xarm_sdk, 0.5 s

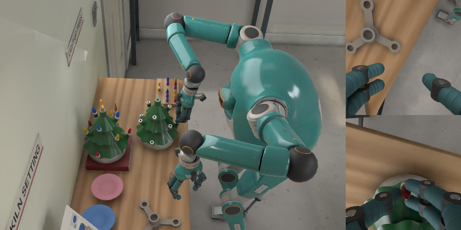R 349 7 88, 23 6 -97, -32 95 -1, 3, tips 0 -10 146, 12 10 147, -12 9 146. L 328 452 200, 0 0 -100, -91 -42 0, 48, tips 0 33 146, 12 -32 147, -12 -32 147. Base. Camera 402 1207 1282, -2 -71 -70, -100 -2 4
right.set_servo_cartesian([348.6, 6.8, 88.1, -179.2, 13.7, -161.1])
right.set_gripper_position(19)
right.move_thumb(0.0, -10.4, 146.0)
right.move_index(11.5, 10.0, 146.7)
right.move_middle(-11.5, 8.9, 146.3)
left.set_servo_cartesian([328.4, 452.1, 200.2, 179.9, 0.0, -65.4])
left.set_gripper_position(321)
left.move_thumb(0.0, 32.9, 145.8)
left.move_index(11.5, -31.8, 146.7)
left.move_middle(-11.5, -31.7, 146.7)
base.move(0.0, 0.0, 0.0)

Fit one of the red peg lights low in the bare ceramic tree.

right.set_gripper_position(126)
right.move_thumb(0.0, -18.6, 146.0)
right.move_index(11.5, 17.0, 146.6)
right.move_middle(-11.5, 17.3, 146.5)
left.set_servo_cartesian([328.4, 451.8, 200.1, 179.9, 0.0, -65.4])
left.move_thumb(0.0, 33.1, 145.8)
left.move_index(11.5, -31.9, 146.6)
left.move_middle(-11.5, -31.8, 146.7)
